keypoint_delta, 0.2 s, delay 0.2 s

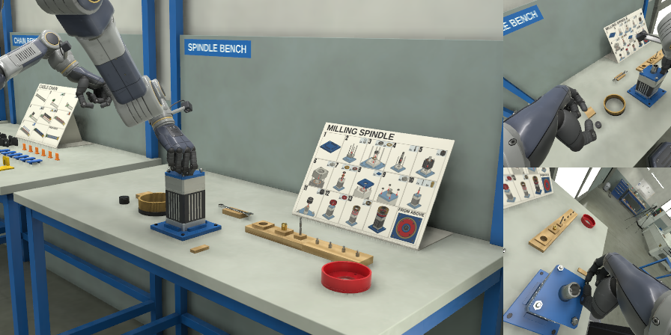R -177 371 1516, 1 100 0, 69 0 -72, 0, tips 16 36 105, 19 56 108, 6 44 64, -10 41 56, -22 41 52. L -460 230 1775, 18 94 -29, -86 1 -51, 8, tips 18 -30 106, 18 -64 108, 6 -43 74, -10 -40 66, -21 -39 59. Base. Camera 1382, 0 22 98, 100 -1 0

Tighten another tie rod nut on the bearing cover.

R500502502497501503500500494t500496501i503504500m500499501r501499501l500500501 L501500500495500498503500503t500500500i499500500m500500500r500500499l500500500 B500500500
